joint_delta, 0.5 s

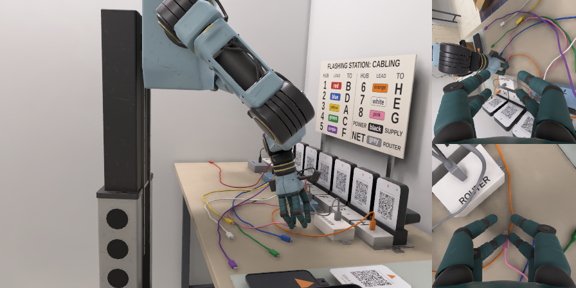R joints 47 22 -99 98 27 -82 -153, 370 -63 35, 30 -15 -94, -46 -89 0, 20, tips 19 -18 131, 19 18 131, -19 15 131, -19 -4 127. L joints 7 67 -34 129 91 -55 -54, 327 117 214, 0 -71 -71, 0 71 -71, 43, tips 18 30 131, 19 -30 131, -19 -30 131, -19 30 131. Torso joints 841. Base. Camera 148 -995 407, -1 98 -18, 100 2 3

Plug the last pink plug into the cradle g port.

R506504504515507487500501t500500500i500500500m500490496r500512493 L500500500500500500500501t500500500i500500500m500500500r500500500 B500500500
